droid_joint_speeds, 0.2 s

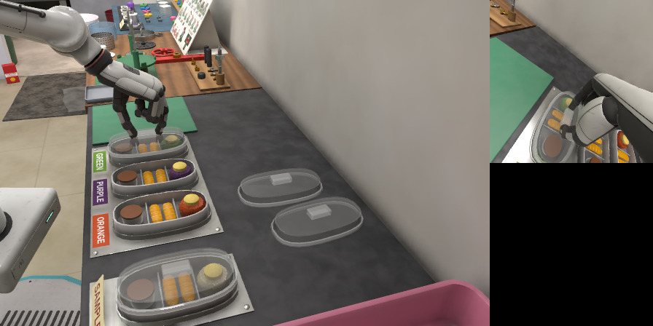R joints -34 -23 134 -29 40 20, 427 224 75, 0 0 -100, 96 28 0, 24, tips 22 36 177, 22 99 178, 9 64 89, -14 61 79, -31 59 72. Torso joints 320. Base. Camera 666 -704 563, 1 84 -54, 100 -1 1

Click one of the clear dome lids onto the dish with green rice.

[0.00, 0.03, 0.06, -0.02, -0.10, 0.09, 0.94, 0.000, 0.000, 0.000, 0.000, 0.000, 0.000, 0.000, 0.000, 0.000, 0.000, 0.000, 0.000, 0.000, 0.000, 0.000, 0.000, 0.000, 0.000, 0.00]
